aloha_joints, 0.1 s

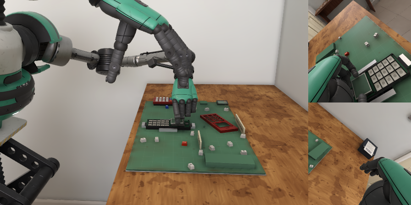R joints 6 121 34 119 102 -66 46, 496 -249 256, 0 0 -100, 100 0 0, 96, tips 15 -12 123, 21 106 124, 4 106 125, -13 107 122, -28 104 102. L joints 75 43 -55 87 98 -81 -55, 555 140 22, -1 0 -100, 0 100 0, 23, tips 16 -20 107, 17 -72 108, 6 -45 64, -10 -42 58, -22 -41 52. Torso joints 150. Base. Camera 540 -726 365, -6 95 -31, 100 7 0
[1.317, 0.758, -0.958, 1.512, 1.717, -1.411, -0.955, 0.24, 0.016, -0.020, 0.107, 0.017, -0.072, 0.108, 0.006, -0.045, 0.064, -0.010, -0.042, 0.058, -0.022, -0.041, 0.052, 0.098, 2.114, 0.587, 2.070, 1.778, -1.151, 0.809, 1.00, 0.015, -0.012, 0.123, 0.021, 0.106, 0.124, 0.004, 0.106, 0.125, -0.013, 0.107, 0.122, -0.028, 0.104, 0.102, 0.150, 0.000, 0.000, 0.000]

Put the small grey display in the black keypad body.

[1.332, 0.720, -0.965, 1.439, 1.737, -1.452, -0.949, 0.08, 0.016, -0.023, 0.106, 0.017, -0.068, 0.107, 0.006, -0.045, 0.064, -0.010, -0.041, 0.058, -0.021, -0.040, 0.053, 0.097, 2.114, 0.587, 2.070, 1.778, -1.151, 0.809, 1.00, 0.015, -0.012, 0.123, 0.021, 0.106, 0.124, 0.004, 0.106, 0.125, -0.013, 0.107, 0.122, -0.028, 0.104, 0.102, 0.150, 0.000, 0.000, 0.000]
